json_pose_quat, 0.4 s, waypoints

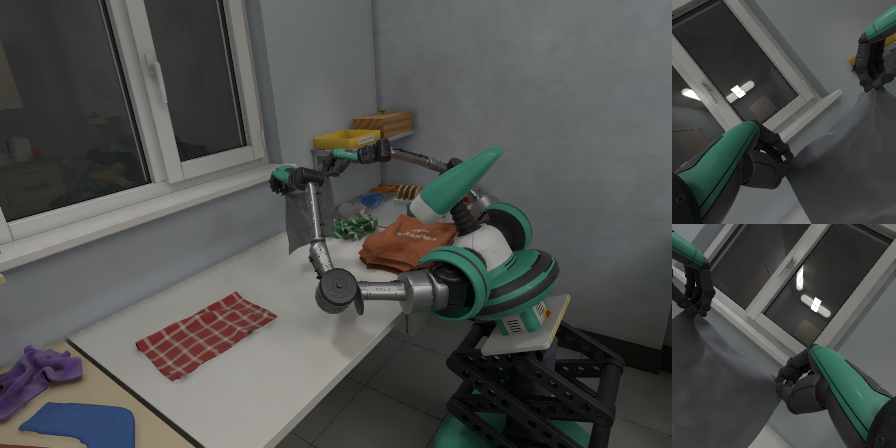R 700 -8 1095, 62 22 -75, 71 25 66, 0, tips 17 47 121, 22 56 125, 5 55 125, -12 50 122, -28 53 109. L 703 208 1097, 62 -21 -75, -71 26 -66, 0, tips 17 -46 122, 23 -58 126, 4 -51 124, -13 -50 121, -28 -52 109. Base. Camera -245 1107 1442, 60 -72 -35, -79 -61 -9
{"right": {"position": [0.700, -0.008, 1.095], "rotation": [0.201, 0.540, 0.765, 0.287], "gripper": 0.000, "thumb": [0.017, 0.047, 0.121], "index": [0.022, 0.056, 0.125], "middle": [0.005, 0.055, 0.125], "ring": [-0.012, 0.050, 0.122], "little": [-0.028, 0.053, 0.109]}, "left": {"position": [0.703, 0.208, 1.097], "rotation": [0.208, -0.537, 0.766, -0.284], "gripper": 0.000, "thumb": [0.017, -0.046, 0.122], "index": [0.023, -0.058, 0.126], "middle": [0.004, -0.051, 0.124], "ring": [-0.013, -0.050, 0.121], "little": [-0.028, -0.052, 0.109]}, "base": [0.000, 0.000, 0.000]}

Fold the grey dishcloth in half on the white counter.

{"right": {"position": [0.699, -0.006, 1.096], "rotation": [0.202, 0.540, 0.765, 0.287], "thumb": [0.019, 0.065, 0.111], "index": [0.020, 0.040, 0.118], "middle": [0.004, 0.049, 0.121], "little": [-0.028, 0.054, 0.109]}, "left": {"position": [0.702, 0.210, 1.097], "rotation": [0.208, -0.537, 0.766, -0.285], "thumb": [0.019, -0.068, 0.111], "index": [0.020, -0.040, 0.119], "middle": [0.004, -0.047, 0.121]}, "base": [-0.030, 0.037, -0.001]}
